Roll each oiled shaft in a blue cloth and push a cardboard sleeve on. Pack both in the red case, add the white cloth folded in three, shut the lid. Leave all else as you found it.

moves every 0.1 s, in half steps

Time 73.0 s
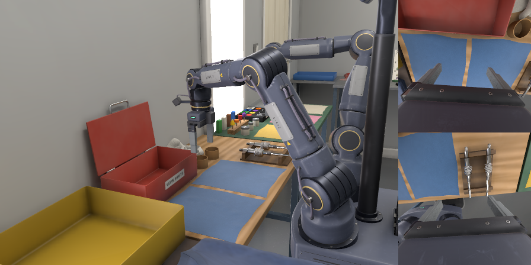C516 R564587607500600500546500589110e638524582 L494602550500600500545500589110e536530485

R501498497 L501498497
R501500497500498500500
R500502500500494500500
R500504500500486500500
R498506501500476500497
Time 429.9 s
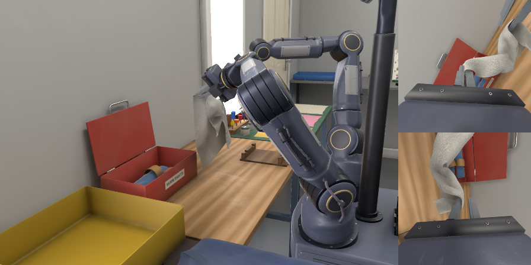C516 R509569585435575508431437536025e625525590 L492557552433543561563576515002e529538439

hold
hold
hold
hold
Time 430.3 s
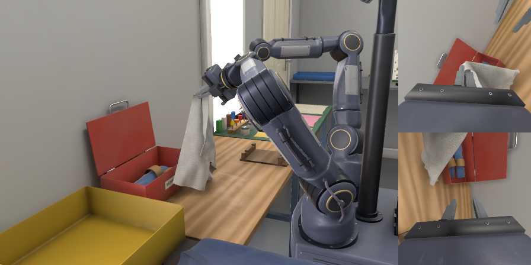C516 R509569585435575508431437536040e625525590 L492557552433543561563576515002e529538439

hold
hold
hold
hold
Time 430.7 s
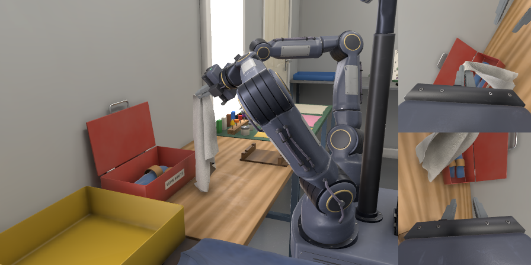C516 R509569585435575508431437536040e625525590 L492557552433543561563576515002e529538439

hold
R504500500
R508502503496498500500
R513504504492496497500
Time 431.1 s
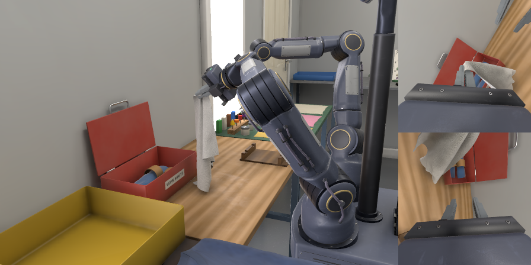C516 R510570586435576506431438536040e626525590 L492557552433543561563576515002e529538439

R518506509487492498500
R521506509485490497500
R523506510482490496500
R523506510480490497500
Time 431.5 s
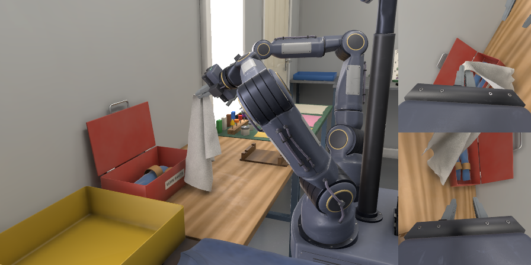C516 R514571588437577493427444538040e629525588 L492557552433543561563576515002e529538439

R526508511480490497500
R527508513480490497500
R526508511480490497500
R524506512480490497500
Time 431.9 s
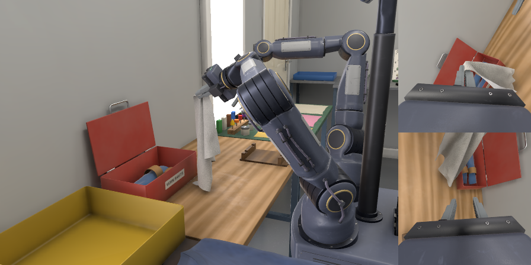C516 R519573591440576477423451541040e631525587 L492557552433543561563576515002e529538439

R524506512480490497500
R521504509483490498500
R516504505487494498500
R510502502495496498500
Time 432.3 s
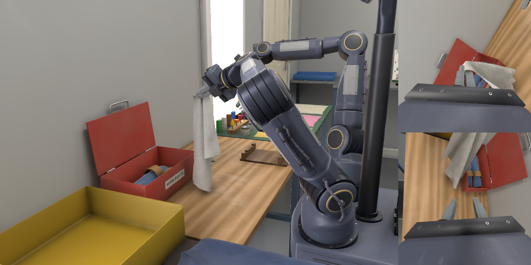C516 R523574593443574466420457541040e630525588 L492557552433543561563576515002e529538439

hold
R502498499500500500500
R502498499
hold
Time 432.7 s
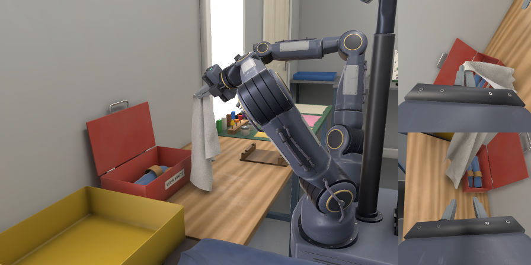C516 R523574593443574465419457541040e630525588 L492557552433543561563576515002e529538439

hold
hold
hold
hold
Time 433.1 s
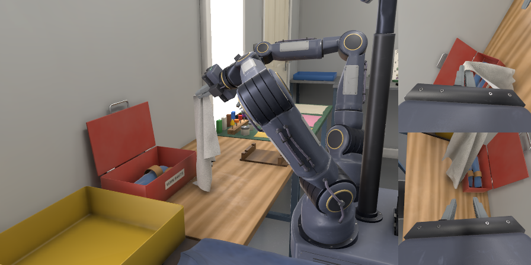C516 R523574593443574465419457541040e630525588 L492557552433543561563576515002e529538439

hold
hold
hold
hold
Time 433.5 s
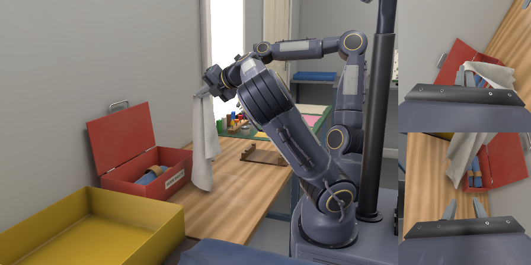C516 R523574593443574465419457541040e630525588 L492557552433543561563576515002e529538439

hold
hold
hold
hold
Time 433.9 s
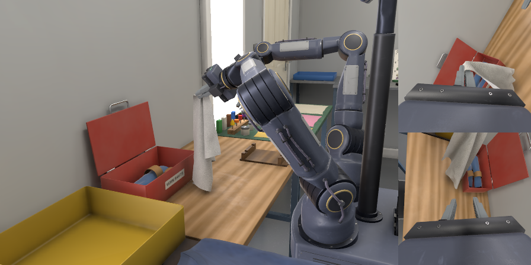C516 R523574593443574465419457541040e630525588 L492557552433543561563576515002e529538439

hold
hold
hold
hold
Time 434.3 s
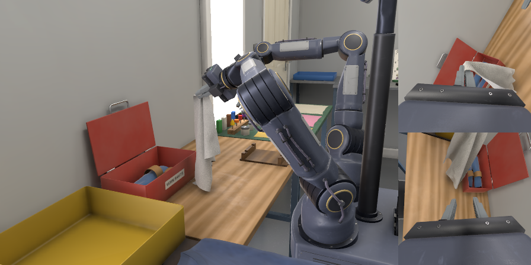C516 R523574593443574465419457541040e630525588 L492557552433543561563576515002e529538439

hold
hold
hold
hold
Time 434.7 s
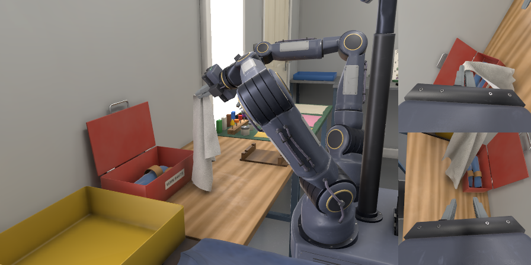C516 R523574593443574465419457541040e630525588 L492557552433543561563576515002e529538439

hold
hold
hold
hold
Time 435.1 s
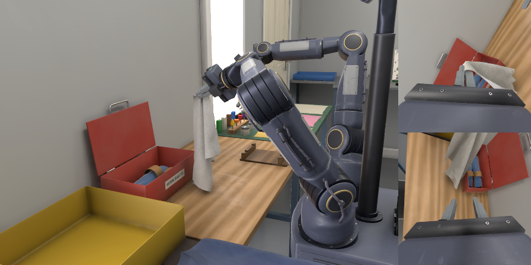C516 R523574593443574465419457541040e630525588 L492557552433543561563576515002e529538439

hold
hold
hold
hold
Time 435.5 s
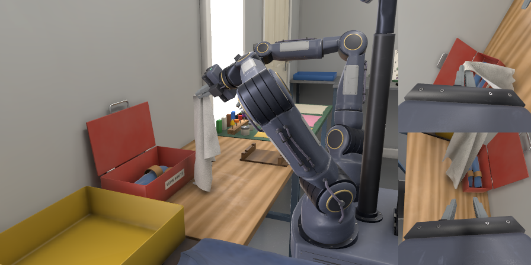C516 R523574593443574465419457541040e630525588 L492557552433543561563576515002e529538439

hold
hold
hold
hold
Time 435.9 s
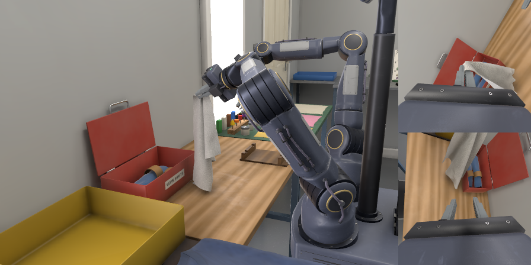C516 R523574593443574465419457541040e630525588 L492557552433543561563576515002e529538439

hold
hold
hold
hold
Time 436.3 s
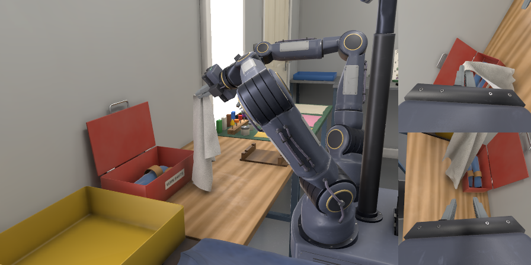C516 R523574593443574465419457541040e630525588 L492557552433543561563576515002e529538439

hold
hold
hold
hold
